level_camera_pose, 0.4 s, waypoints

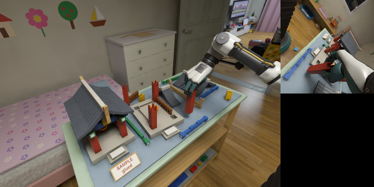R 217 366 543, -15 97 18, -81 -2 -58, 22, tips 15 29 124, 24 66 125, 6 66 125, -10 42 56, -22 41 51. Base. Camera 545, -4 55 84, 100 7 0
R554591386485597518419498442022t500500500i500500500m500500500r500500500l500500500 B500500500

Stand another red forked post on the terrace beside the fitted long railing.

R537592382486597521414498450008t502520493i499490497m500490496r500500501
